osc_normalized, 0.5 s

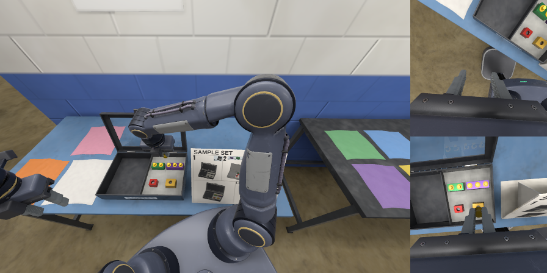R 413 -8 262, 17 -8 -98, -43 -90 0, 12. L 316 323 331, 0 0 -100, 1 -100 0, 50. Base. Head -24 49. Camera 43 -31 751, 60 -27 -75, -41 -91 0

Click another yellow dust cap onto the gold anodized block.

[-0.110, 0.106, -0.487, -0.006, 0.005, 0.010, 1.00, 0.000, 0.000, 0.000, 0.000, 0.000, 0.000, 0.10, 0.000, 0.000, 0.000, 0.000, 0.000]
